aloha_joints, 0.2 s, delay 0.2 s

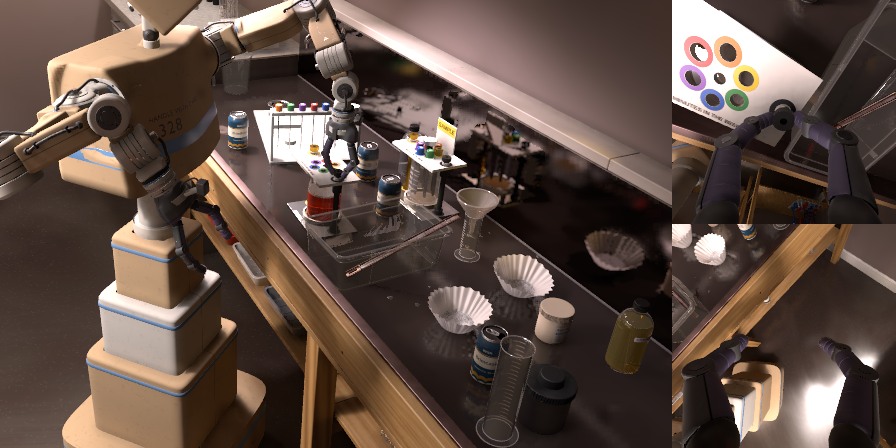R joints 102 80 -70 118 -84 3 -139, 415 -420 308, 54 17 -82, 3 -98 -18, 84, tips 0 -51 146, 0 50 146. L joints 120 19 -127 94 -62 26 -31, 427 218 197, 0 0 -100, 98 -21 0, 18, tips 0 17 146, 0 -18 146. Torso joints 569. Base. Camera 1007 -1440 1059, -28 82 -50, 93 36 7
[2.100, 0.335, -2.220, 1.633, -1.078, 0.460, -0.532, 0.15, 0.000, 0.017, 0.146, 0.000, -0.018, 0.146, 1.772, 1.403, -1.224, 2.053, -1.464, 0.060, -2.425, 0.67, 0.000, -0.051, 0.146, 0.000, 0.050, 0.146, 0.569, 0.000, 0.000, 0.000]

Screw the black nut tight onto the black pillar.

[2.102, 0.337, -2.219, 1.637, -1.075, 0.460, -1.367, 0.03, 0.000, 0.004, 0.140, 0.000, 0.001, 0.139, 1.774, 1.403, -1.222, 2.052, -1.466, 0.062, -2.425, 0.67, 0.000, -0.051, 0.146, 0.000, 0.050, 0.146, 0.569, 0.000, 0.000, 0.000]
